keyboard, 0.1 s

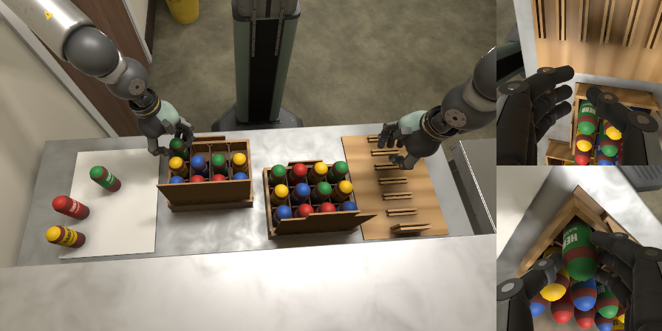R -178 659 338, 19 98 -9, 65 -6 75, 35, tips 0 -26 145, 23 21 146, 0 27 147, -23 20 146. L 348 598 295, -1 99 15, 6 16 -99, 15, tips 0 17 145, 23 -15 146, 0 -15 146, -23 -15 146. Base. Camera 769, 1 92 39, 100 -1 0

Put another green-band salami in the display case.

R> x15 thumb 0 -5 1 index 0 1 0 middle 0 3 1
